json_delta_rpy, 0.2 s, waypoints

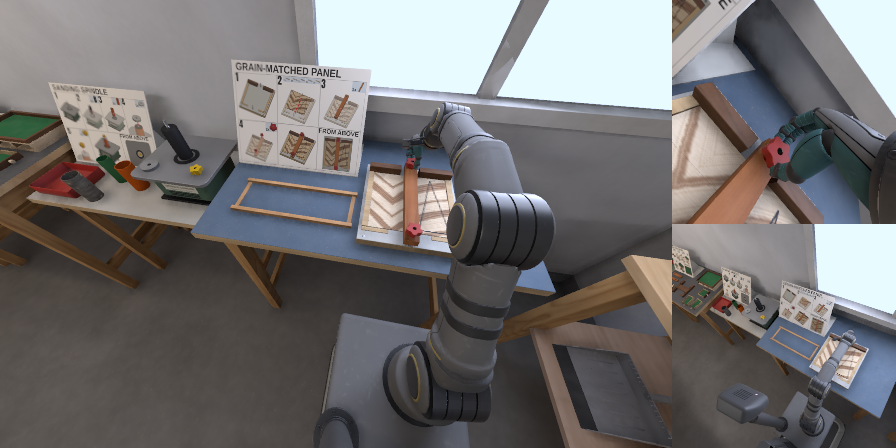R 613 45 930, 0 0 -100, 99 13 0, 27, tips 5 19 104, 21 58 105, 6 59 105. Base. Camera 12 173 1371, 58 11 -80, 18 -98 0

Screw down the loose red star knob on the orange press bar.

{"arm": {"position": {"x": -0.1, "y": -0.2, "z": 1.3}, "rotation": {"roll": 0.0, "pitch": 0.0, "yaw": -12.0}, "grip": 0.15, "thumb": {"thumb_x": 20.0, "thumb_y": 31.0, "thumb_z": -12.0}, "index": {"index_x": -3.1, "index_y": -14.8, "index_z": -4.7}, "middle": {"middle_x": -1.6, "middle_y": -15.9, "middle_z": -6.0}}, "base": {"forward": 0.1, "left": 0.3, "turn_left": 0.0}}
